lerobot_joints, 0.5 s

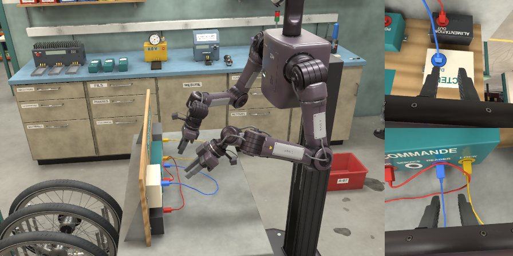R joints 20 11 -32 96 -61 -84 98, 508 -54 135, 42 -4 -91, -8 -100 1, 29. L joints -9 14 16 123 -48 -57 42, 518 276 235, 75 -6 -66, 8 100 1, 29. Torso joints 925. Base. Camera 652 1341 974, -13 -88 -46, -99 16 -3
{"right_j1.pos": 19.8, "right_j2.pos": 11.4, "right_j3.pos": -32.4, "right_j4.pos": 96.4, "right_j5.pos": -60.7, "right_j6.pos": -84.2, "right_j7.pos": 98.0, "right_grip.pos": 26, "left_j1.pos": -9.5, "left_j2.pos": 13.7, "left_j3.pos": 15.9, "left_j4.pos": 123.2, "left_j5.pos": -47.9, "left_j6.pos": -56.8, "left_j7.pos": 42.3, "left_grip.pos": 26, "t1.pos": 924.9, "forward.pos": 0.0, "left.pos": 0.0, "turn_left.pos": 0.0}

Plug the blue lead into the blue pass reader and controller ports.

{"right_j1.pos": 34.1, "right_j2.pos": 15.0, "right_j3.pos": -49.8, "right_j4.pos": 78.8, "right_j5.pos": -46.4, "right_j6.pos": -68.5, "right_j7.pos": 97.3, "right_grip.pos": 26, "left_j1.pos": -9.5, "left_j2.pos": 13.6, "left_j3.pos": 16.1, "left_j4.pos": 123.5, "left_j5.pos": -48.3, "left_j6.pos": -56.9, "left_j7.pos": 42.5, "left_grip.pos": 26, "t1.pos": 924.2, "forward.pos": -0.1, "left.pos": 0.0, "turn_left.pos": 0.0}
